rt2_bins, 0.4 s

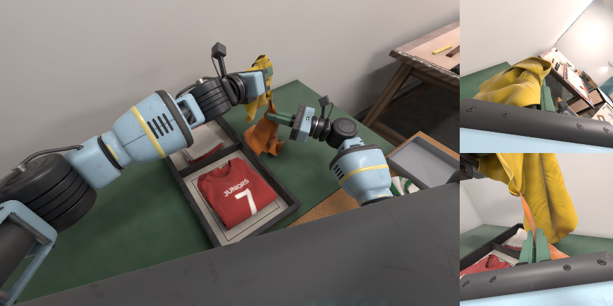R 577 -273 951, 60 80 0, 80 -60 0, 3. L 592 -242 1095, 55 -82 -14, -72 -55 42, 3. Base. Head -15 52. Camera 130 -19 1398, 59 -16 -79, -26 -97 0

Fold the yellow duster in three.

0 128 128 128 128 128 128 253 128 128 128 128 128 128 250 128 128 128 128 128
